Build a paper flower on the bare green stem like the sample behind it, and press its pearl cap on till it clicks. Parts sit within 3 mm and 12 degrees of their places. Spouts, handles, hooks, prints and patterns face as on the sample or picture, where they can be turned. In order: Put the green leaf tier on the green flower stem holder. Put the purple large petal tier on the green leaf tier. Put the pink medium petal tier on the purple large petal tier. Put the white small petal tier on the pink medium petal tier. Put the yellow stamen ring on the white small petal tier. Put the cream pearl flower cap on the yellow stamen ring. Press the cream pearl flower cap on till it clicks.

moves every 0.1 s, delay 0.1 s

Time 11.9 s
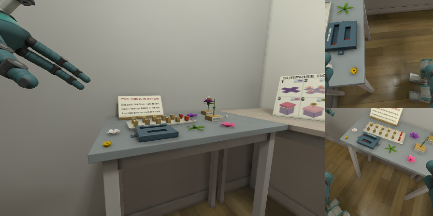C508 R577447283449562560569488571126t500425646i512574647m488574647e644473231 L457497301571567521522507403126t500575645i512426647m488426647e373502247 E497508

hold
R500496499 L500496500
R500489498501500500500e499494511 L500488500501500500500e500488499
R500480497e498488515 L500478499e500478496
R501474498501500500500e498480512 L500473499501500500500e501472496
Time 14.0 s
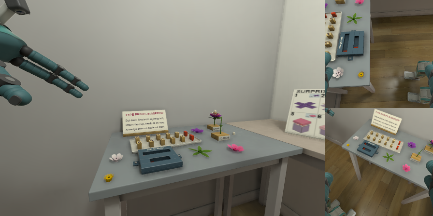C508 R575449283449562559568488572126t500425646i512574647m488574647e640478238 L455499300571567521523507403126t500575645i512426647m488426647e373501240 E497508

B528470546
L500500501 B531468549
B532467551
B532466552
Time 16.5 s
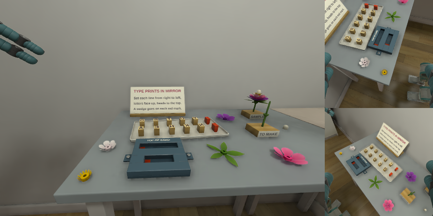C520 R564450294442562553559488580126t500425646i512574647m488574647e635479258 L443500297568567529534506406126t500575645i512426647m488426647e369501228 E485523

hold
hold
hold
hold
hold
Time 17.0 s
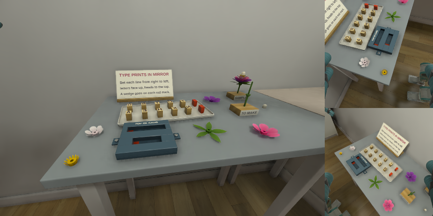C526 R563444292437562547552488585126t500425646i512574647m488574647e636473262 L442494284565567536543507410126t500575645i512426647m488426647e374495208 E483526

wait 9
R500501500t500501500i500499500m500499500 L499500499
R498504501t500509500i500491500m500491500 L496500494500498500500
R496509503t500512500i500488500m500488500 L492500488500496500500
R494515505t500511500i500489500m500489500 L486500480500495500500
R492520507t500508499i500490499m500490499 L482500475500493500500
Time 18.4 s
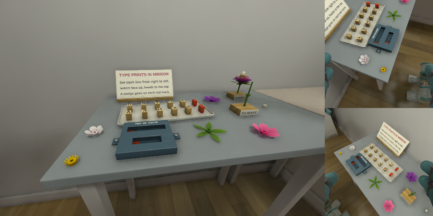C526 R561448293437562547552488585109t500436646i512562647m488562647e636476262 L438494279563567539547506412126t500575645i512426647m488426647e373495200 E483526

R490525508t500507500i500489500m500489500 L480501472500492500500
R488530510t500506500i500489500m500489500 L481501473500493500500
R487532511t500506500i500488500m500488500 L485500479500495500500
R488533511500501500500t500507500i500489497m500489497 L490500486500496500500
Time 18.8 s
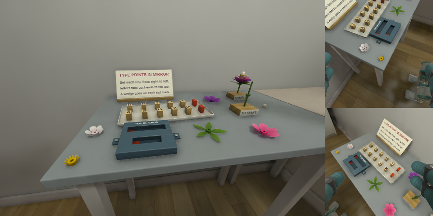C526 R556460297437562547552488585090t500444646i512550647m488550647e634486263 L430494268559567546556507417126t500575645i512426647m488426647e373497184 E483526

R488533511498503500500t500507500i500489493m500489493 L495500493
R487532510495507499500t500508500i500488487m500488487
R487532509492511498500t500509498i500488486m500488486
R488531509490514498500t500509494i500489490m500489490
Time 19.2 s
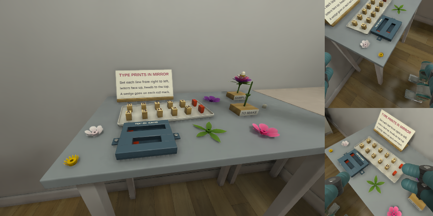C526 R551475302443566548560493580065t500452646i512534635m488534635e634490261 L429494266558567547558507419126t500575645i512426647m488426647e373498182 E483526

R488530509489515498500t500509491i500489495m500489495e506477499
R488529508488516498500t500510488i500490499m500490499e510457495
R489527507488516498500t500512489i500488500m500488500e508443494
R491525506489515498500t500510492i500495500m500495500e500445499
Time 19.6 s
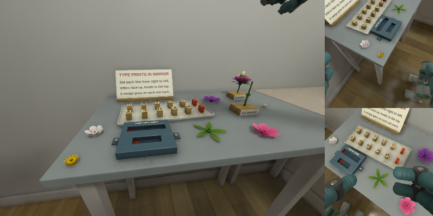C526 R546488306457577548577503564040t500466634i512522631m488522631e637473260 L429494266558567546557507418126t500575645i512426647m488426647e373497182 E483526

R493519505491513498500t500508496i500495500m500495500e497456504
R495515504493510498500t500506499i500496500m500496500e495462503
R496511504495508499500t500505500e493468503
R497512503494508499500t500507500e492485510
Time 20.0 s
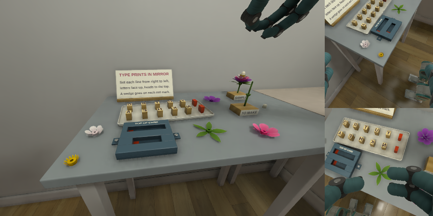C526 R544495308467583545587507550025t500474630i512517631m488517631e635455261 L429494266558567546557507418126t500575645i512426647m488426647e373497182 E483526

R497514504493510499500t500506500
R495519505491512499500t500505500
R493521505490514498500t500505500
R494523505489515497500t500501499i500499499m500499499
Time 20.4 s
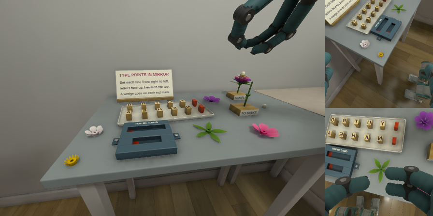C526 R542503310476589539594511532018t500481630i512516631m488516631e629464273 L429494266558567546558507418126t500575645i512426647m488426647e373498182 E483526

R494524505489516497500t500503498i500497498m500497498
R494525505489517497500t500502500i500500499m500500499
R494525505488516498500i500501500m500501500
R495527505488516498500
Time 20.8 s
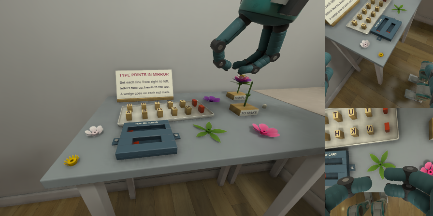C526 R540514311488595528599511507014t500483629i512515630m488515630e619475284 L429494266558567546557507418126t500575645i512426647m488426647e373497182 E483526

R496528504489516497500i500501501m500501501
R495529504489517497500
R495531504489516498500
R496532504489515498500
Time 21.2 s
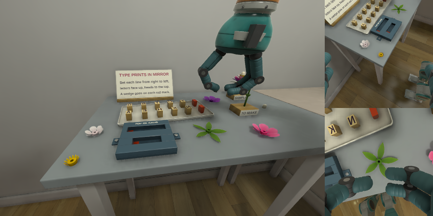C526 R538527313496599513598506481015t500484630i512516631m488516631e612484289 L429494266558567546557507418126t500575645i512426647m488426647e373497182 E483526

R498531503490513498500
R499527502493510499500
R500521501496507499500
R500514500497505499500
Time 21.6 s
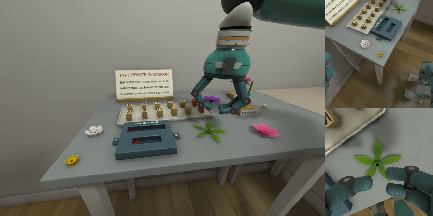C526 R537539314500600502594501465015t500484630i512516631m488516631e608490290 L429494266558567546557507418126t500575645i512426647m488426647e373498182 E483526

R499508500
hold
R500501500
hold
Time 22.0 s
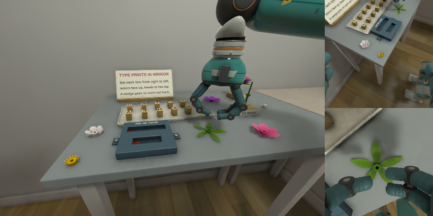C526 R537541313500600500593500463015t500484630i512516631m488516631e608491290 L429494266558567546557507418126t500575645i512426647m488426647e373498182 E483526

hold
R499509502
R498518503
R498522502
R499521501
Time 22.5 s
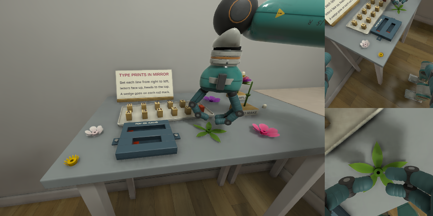C526 R537547314500600500593500463015t500484630i512516631m488516631e607494289 L429494266558567546557507418126t500575645i512426647m488426647e373498182 E483526

R500517500
R500512500500501500500
R500506500
hold
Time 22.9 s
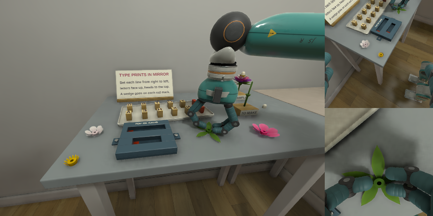C526 R536553314500600500593500462015t500484630i512516631m488516631e607497288 L429494266558567546557507418126t500575645i512426647m488426647e373498182 E483526

hold
Rt500504500i500496500m500496500
Rt500505500i500495500m500495500
Ri500495500m500495500
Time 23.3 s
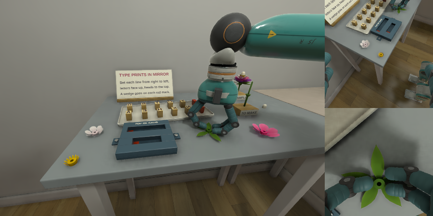C526 R537553314500600500593500462010t500486630i512513631m488513631e607497288 L429494266558567546557507418126t500575645i512426647m488426647e373498182 E483526

Rt500500499i500499500m500499500
Rt500502498i500499499m500498498
hold
Rt500503498i500498499m500497498
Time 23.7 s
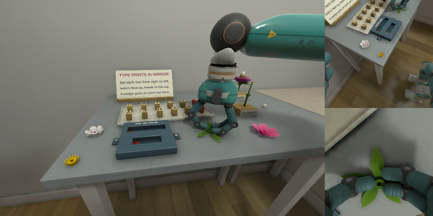C526 R537553314500600500593500462008t500487629i512511630m488513631e607497288 L429494266558567546557507418126t500575645i512426647m488426647e373498182 E483526

hold
Rt500503499
hold
hold
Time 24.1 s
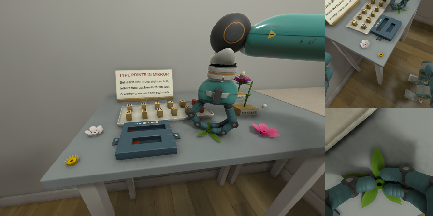C526 R537553314500600500593500462007t500487629i512510630m488513631e607497288 L429494266558567546557507418126t500575645i512426647m488426647e373498182 E483526

R500495500m500496499
R500489500
R504481499500499500500
R508475497
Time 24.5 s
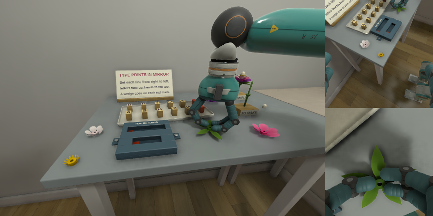C526 R537548314500600500593500463007t500488629i512510629m488513631e608495289 L429494266558567546557507418126t500575645i512426647m488426647e373498182 E483526

R515467495500498500500
R521461495500497500500
R526458497500496500500
R528460501500495500500
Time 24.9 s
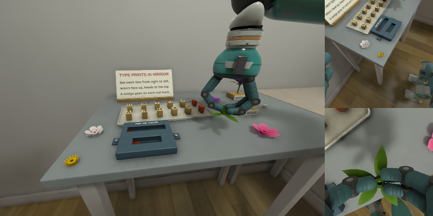C526 R546532312500600501594500467007t500488629i512510629m488513631e616484286 L429494266558567546557507418126t500575645i512426647m488426647e373498182 E483526

R530462507499495500500
R532466514499496500500
R534474522500496500500
R535483530500495500500
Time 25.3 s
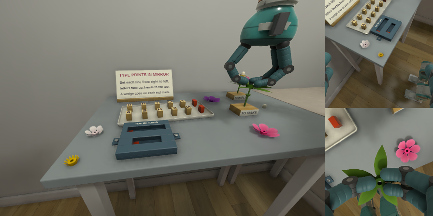C526 R560518318500600500596500473007t500488629i512510629m488513631e623472280 L429494266558567546557507418126t500575645i512426647m488426647e373498182 E483526

R535494534500496500500
R534502535500497499500
R533506532501497499500
R529509527501497500500
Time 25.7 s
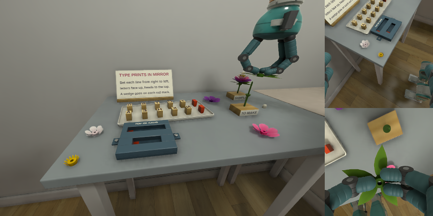C526 R575517332500600499598500478007t500488629i512510629m488513631e625470278 L429494266558567546558507418126t500575645i512426647m488426647e373498182 E483526

R523508519i500499500m500495498
R516506511
R508502505
hold
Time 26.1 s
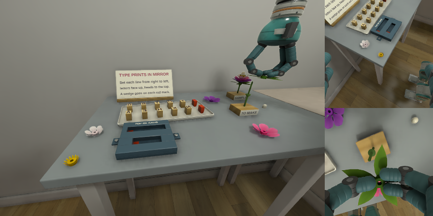C526 R582520338499600500598500480006t500488630i512509629m488513631e626471277 L429494266558567546557507418126t500575645i512426647m488426647e373498182 E483526

R500500500
R500500500
R500500501
R497500506500496500500
R494500512500493500500
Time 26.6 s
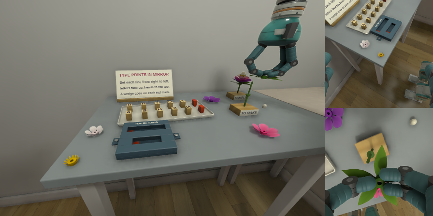C526 R582519339500600500598500482006t500488630i512509629m488513631e625471278 L429494266558567546557507418126t500575645i512426647m488426647e373498182 E483526

R493502514500492500500
R494504512500492499500
R496505507
R498506504501498500500
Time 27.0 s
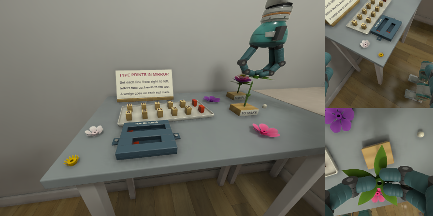C526 R579521344501600499600499492006t500488630i512509629m488513631e621474283 L429494266558567546557507418126t500575645i512426647m488426647e373498182 E483526

R499506502
R500506500
R500505500
R500505500
